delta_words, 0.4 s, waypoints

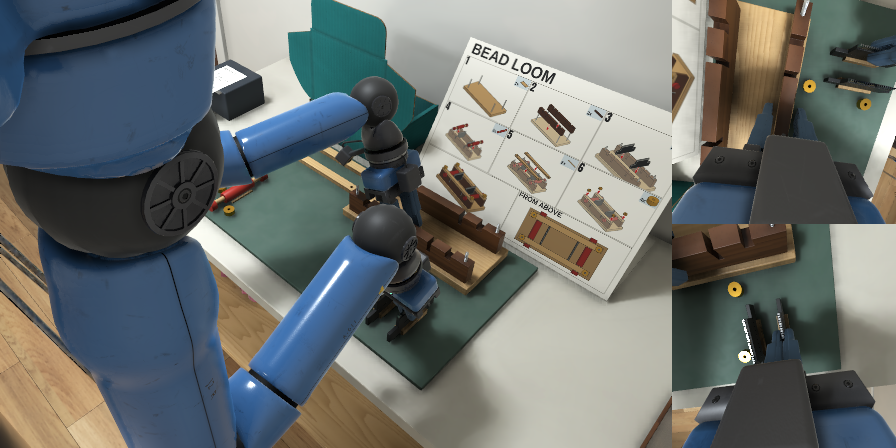R 107 685 527, 24 94 24, 71 0 -71, 5. L 113 671 691, 27 93 -26, -70 0 -71, 32. Base. Camera 734, -1 69 72, 100 1 0

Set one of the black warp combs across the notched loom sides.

R right 3 up 32 away 6 tipaway 0 close 5 L left 12 up 27 away 10 ccw 1 B500500500
